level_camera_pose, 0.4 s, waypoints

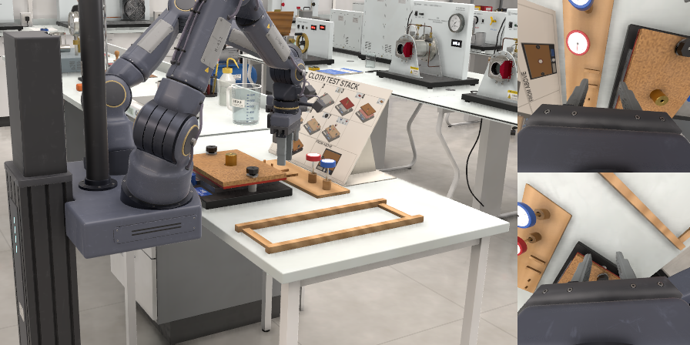R 77 469 1719, 0 100 1, -33 1 -94, 44. L 86 461 1909, 0 100 -1, -83 -1 -56, 56. Base. Camera 593, 1 28 96, 100 -2 0
R519617680500600501467501406044 L521615727500600499417499444056 B500500500

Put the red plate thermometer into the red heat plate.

R530616674500600500506500400044 L541618722500600500413500450056
